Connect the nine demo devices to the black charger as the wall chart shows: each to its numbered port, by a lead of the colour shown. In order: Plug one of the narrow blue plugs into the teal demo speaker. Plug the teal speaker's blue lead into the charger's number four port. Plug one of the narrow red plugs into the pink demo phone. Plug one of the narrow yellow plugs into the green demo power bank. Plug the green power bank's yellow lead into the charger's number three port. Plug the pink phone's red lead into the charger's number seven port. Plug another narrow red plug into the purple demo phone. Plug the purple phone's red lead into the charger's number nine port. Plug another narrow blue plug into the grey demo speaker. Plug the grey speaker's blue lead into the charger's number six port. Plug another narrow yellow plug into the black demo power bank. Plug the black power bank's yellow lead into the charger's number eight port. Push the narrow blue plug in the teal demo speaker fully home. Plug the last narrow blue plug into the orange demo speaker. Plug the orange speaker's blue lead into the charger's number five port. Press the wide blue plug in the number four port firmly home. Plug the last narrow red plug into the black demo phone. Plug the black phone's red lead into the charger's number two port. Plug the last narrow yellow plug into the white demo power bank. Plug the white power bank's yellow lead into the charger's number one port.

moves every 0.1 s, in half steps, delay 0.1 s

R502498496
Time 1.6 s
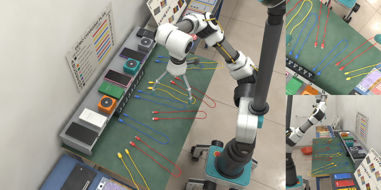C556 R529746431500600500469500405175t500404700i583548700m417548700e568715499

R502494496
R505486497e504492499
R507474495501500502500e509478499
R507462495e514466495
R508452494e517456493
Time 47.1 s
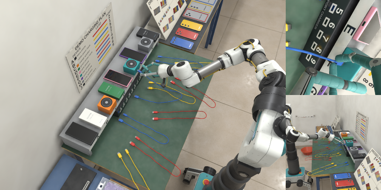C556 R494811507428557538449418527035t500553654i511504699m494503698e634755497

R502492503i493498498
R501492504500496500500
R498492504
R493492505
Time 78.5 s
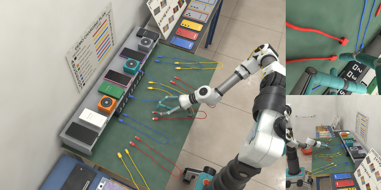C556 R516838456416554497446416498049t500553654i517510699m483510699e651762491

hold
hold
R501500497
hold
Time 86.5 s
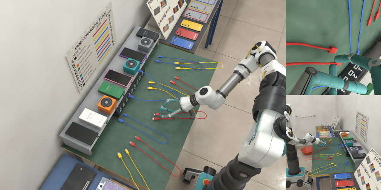C556 R519829450421561500439421500036t500553654i509504698m491503698e648756494

R425452575500538500500e451508507
R416454579502538499500m504500499
R416454579502540499500
R416452579502540499500
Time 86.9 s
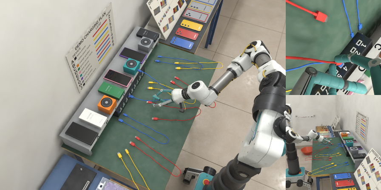C556 R505822466423562518440421514035t500553654i509503698m492503698e638759495

R418456575500538500500
R422462570501534502500e428516494
R432476554501524502500
R444488538
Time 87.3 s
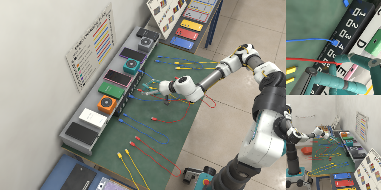C556 R492815480428561532444421526035t500553654i509503698m491503698e625762494

R465496519
hold
hold
hold
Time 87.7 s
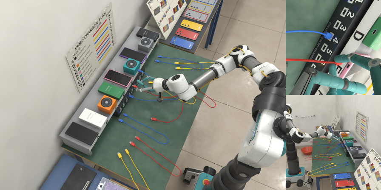C556 R487815483429561534445421527035t500553654i509503698m491503698e622763493

R497492499501500497500
R494488502
R492484506498500497500
R492482506498498497500
R490482507498498497500
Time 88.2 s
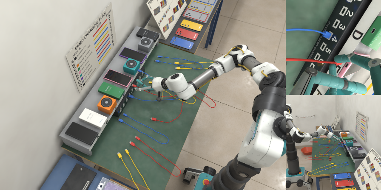C556 R486814483430563534444422527035t500553654i509503698m491503698e620762494

R492484506
R492490506
R493494505
R494498502
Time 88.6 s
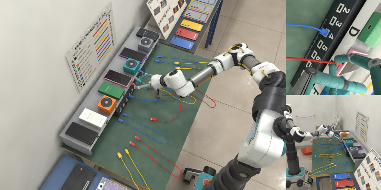C556 R485812485430564533442423527035t500553654i509503698m491503698e619761494

R494498502
R492498503
R492496503
R492496503
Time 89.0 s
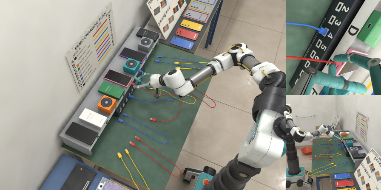C556 R484812485430564532442423527035t500553654i509501698m491502697e618761494

hold
Ri497503500
Rm503503500
Ri498504500
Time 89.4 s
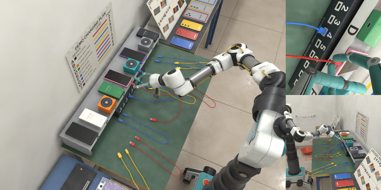C556 R483812486430564532442423527035t500553654i509500698m492500697e618761494

Rm503504500
hold
R495494503m502504500
R493494505
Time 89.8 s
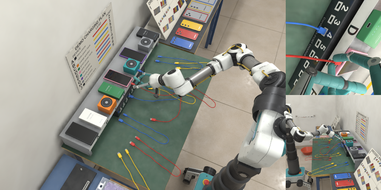C556 R483812486430564532442423527035t500553654i510500697m492500697e618761494

R492494506i498504501m502504501
R492494506
Ri499506501m501504501
hold
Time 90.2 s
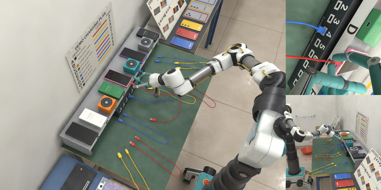C556 R483812486430564532442423527035t500553654i510498697m492500697e618761494

hold
hold
R491494504
R486494505
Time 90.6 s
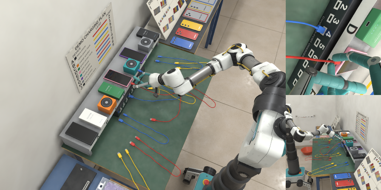C556 R483811486430564532442423527035t500553654i510498697m492499697e618760494

R485492506
R484494509
hold
hold
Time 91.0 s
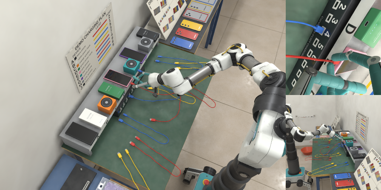C556 R482811486430564532442423527036t500553654i510496696m492498696e617760494

hold
hold
hold
hold
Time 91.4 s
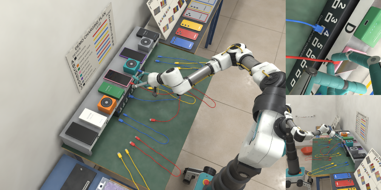C556 R481811487430564532442423527036t500553654i510496696m492498696e617760494

R497498499
R504502495
R510504493
R513504491
R512502492i498503500m502502500
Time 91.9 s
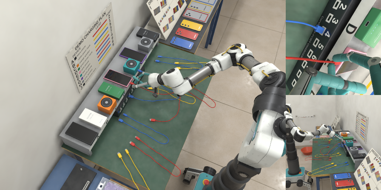C556 R482812486430564532442423527035t500553654i509501697m491502697e618761494

R507500493i497500499m503499499
Ri497498499m504497498
hold
Ri498502500m503500499
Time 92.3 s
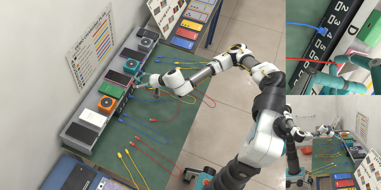C556 R483812486430564533442423527034t500553654i508503697m492503697e618761494

Rm504499499
hold
Ri507504499m493504499
Ri506503498m495503498
Ri506502498m495503498
Ri506503502m493504502
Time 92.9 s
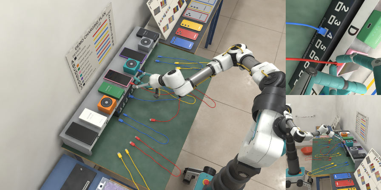C556 R483812485430564533442423527042t500553654i513507696m488506696e618761494

Ri504503503m495504503
Rm497502503
Ri500501501
Rm500500501
hold
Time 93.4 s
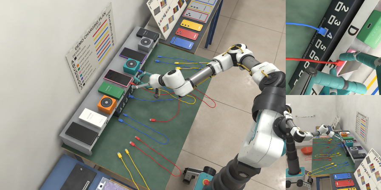C556 R484812485430564533442423527050t500553654i518510699m482510699e618761494

hold
R519482489
R540468485e533474516
R573472496501494502500
R595488518502488503500
R609516542502482506500
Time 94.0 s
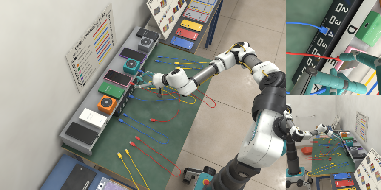C556 R491809485429563532442423526050t500553654i518510699m482510699e629756497

R610534558502478511500
R608544566502476511500
R606546566502474511500
R596542558503476508500
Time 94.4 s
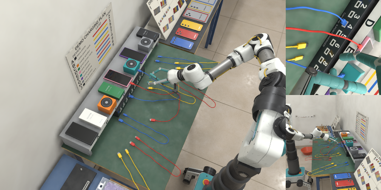C556 R510814494423559524444419518050t500553654i517510699m482510699e651743498

R583538547503480508500
R569532537502482506500
R555526530501486504500
R540522523500490500500e524490493
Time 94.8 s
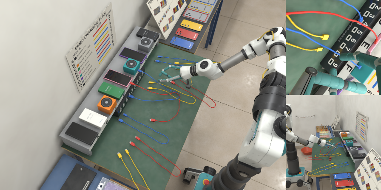C556 R523820503417554516447416510050t500553654i517510699m482510699e662736497

R522512511
hold
R497496495
hold
